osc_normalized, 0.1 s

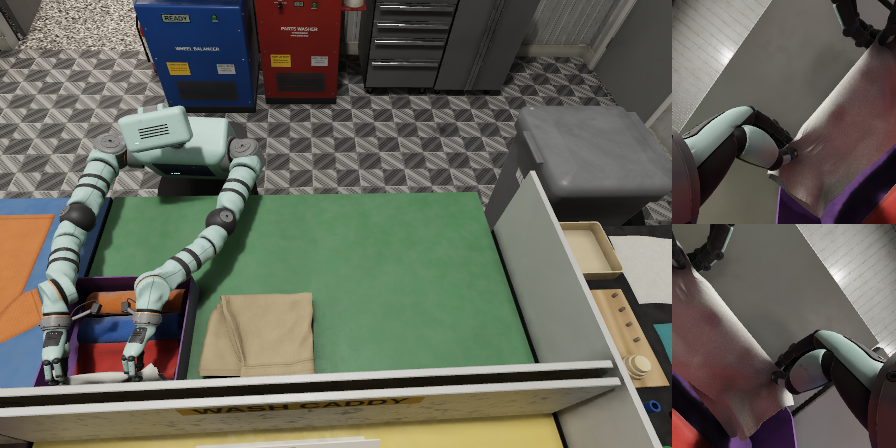R 920 -107 932, 59 4 -81, 79 17 58, 0, tips 13 35 103, 18 47 104, 4 47 104. L 908 65 932, 58 4 -81, -81 7 -58, 1, tips 14 -34 103, 18 -47 104, 4 -49 105. Base. Camera 1174 492 1953, -58 4 -81, -1 100 5

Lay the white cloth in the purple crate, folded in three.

[0.002, 0.000, -0.016, 0.000, 0.000, 0.000, 1.00, 0.000, 0.000, 0.000, 0.000, 0.000, 0.000, 0.000, 0.000, 0.000, 0.000, 0.004, -0.016, 0.000, 0.000, 0.000, 1.00, 0.000, 0.000, 0.000, 0.000, 0.000, 0.000, 0.000, 0.000, 0.000, 0.000, 0.000, 0.000]
